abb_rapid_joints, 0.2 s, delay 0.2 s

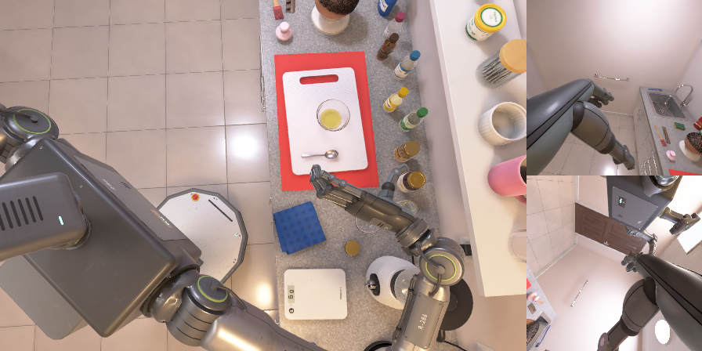R joints 23 78 113 -30 62 46, 528 -321 1439, 68 69 -25, -71 71 2, 114, tips 17 -43 126, 25 153 126, 5 153 127, -15 154 123, -37 149 99. L joints 39 139 138 96 -69 132, 424 411 1593, 62 -19 -76, -39 -92 -8, 114, tips 18 13 147, 25 -124 148, 5 -124 149, -15 -125 145, -33 -123 122. Torso joints 917. Camera 276 -262 2133, 14 11 -98, 66 -75 1
T_ROB_R: MoveAbsJ [23.3,77.9,112.6,-30.1,61.6,45.7], vmax, fine, tool0;
T_ROB_R: g_MoveTo 114.2;
T_ROB_R: Set_thumb [17.5,-42.5,126.1];
T_ROB_R: Set_index [25.1,153.1,126.4];
T_ROB_R: Set_middle [4.5,153.5,127.1];
T_ROB_R: Set_ring [-15.1,154.2,122.6];
T_ROB_R: Set_little [-36.8,148.6,99.1];
T_ROB_L: MoveAbsJ [38.7,139.3,137.8,96.3,-69.3,132.0], vmax, fine, tool0;
T_ROB_L: g_MoveTo 114.2;
T_ROB_L: Set_thumb [17.9,12.6,147.0];
T_ROB_L: Set_index [25.1,-124.1,148.4];
T_ROB_L: Set_middle [4.8,-124.5,149.1];
T_ROB_L: Set_ring [-14.9,-125.1,144.7];
T_ROB_L: Set_little [-33.4,-123.0,122.4];
Set_torso [916.9];

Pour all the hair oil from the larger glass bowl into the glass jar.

T_ROB_R: MoveAbsJ [15.7,61.0,109.9,-25.8,43.6,51.4], vmax, fine, tool0;
T_ROB_R: Set_thumb [17.5,-42.3,126.4];
T_ROB_R: Set_middle [4.5,153.5,127.2];
T_ROB_L: MoveAbsJ [38.7,139.2,137.8,96.3,-69.4,132.0], vmax, fine, tool0;
